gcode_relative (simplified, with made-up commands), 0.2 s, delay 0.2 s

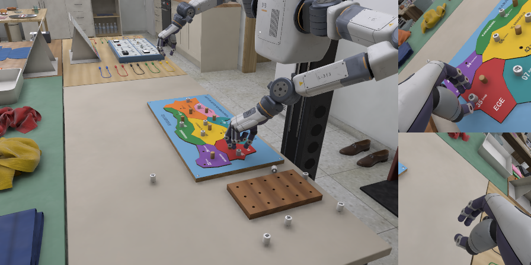R 399 -479 169, 0 0 -100, 100 0 0, 23, tips 15 28 124, 24 66 125, 6 66 125, -10 40 66, -21 40 59. L 384 299 54, 1 -7 -100, -92 40 -4, 22, tips 15 -28 124, 24 -66 125, 7 -66 125, -10 -41 64, -22 -39 58. Base. Camera 823 1079 549, -32 -83 -46, -94 35 1

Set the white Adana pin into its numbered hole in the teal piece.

T1 G91 G1 X0.0 Y0.0 Z0.0 A0.0 B0.0 C0.0 S23.0
T2 G91 G1 X0.0 Y-0.3 Z3.9 A0.0 B0.0 C0.0 S22.9
T2 M100 (ring) 0.0 1.0 0.8
